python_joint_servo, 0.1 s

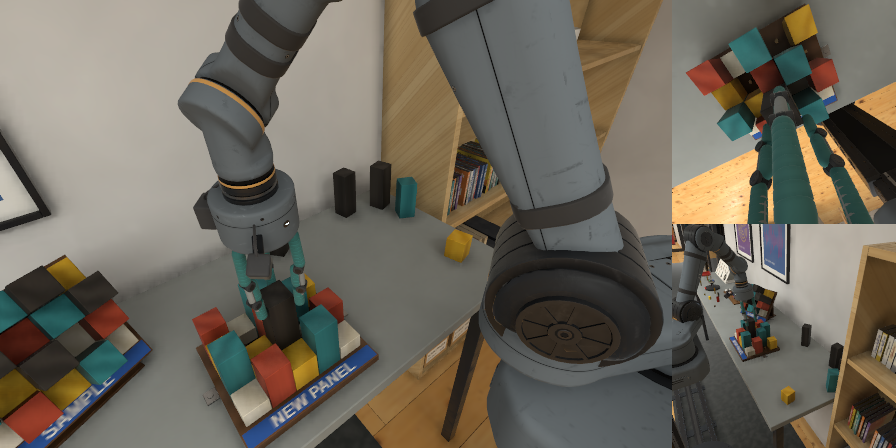R joints -60 36 19 118 -20 46 4, 448 247 168, 9 -6 -99, 24 -97 8, 52. Torso joints 832. Base. Camera 89 398 557, 65 -49 -57, -63 -77 -5
arm.servo_j([-1.049, 0.625, 0.335, 2.060, -0.348, 0.810, 0.065])
arm.gripper.move(0.052)
torso.move(0.832)
base.move(0.000, 0.000, 0.000)

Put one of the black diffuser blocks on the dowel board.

arm.servo_j([-1.052, 0.630, 0.352, 2.070, -0.343, 0.778, 0.079])
arm.gripper.move(0.032)
